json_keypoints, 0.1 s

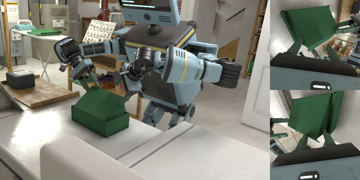R 509 -30 136, -13 63 -76, 14 -75 -65, 52. L 506 134 161, -10 -61 -78, -37 -71 60, 82. Base. Camera 1234 807 517, -73 -60 -33, -65 76 7
{"right": {"points": [524.4, -106.2, 227.4, 503.4, -3.1, 159.4, 513.7, -57.1, 112.6]}, "left": {"points": [518.0, 207.3, 254.8, 487.8, 97.4, 191.5, 525.2, 170.0, 130.1]}, "base": [0.0, 0.0, 0.000]}

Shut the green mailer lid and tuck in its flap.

{"right": {"points": [524.5, -105.6, 226.9, 503.5, -2.6, 158.8, 513.9, -56.2, 112.3]}, "left": {"points": [513.2, 196.3, 261.7, 484.0, 97.8, 187.8, 525.1, 151.1, 144.1]}}
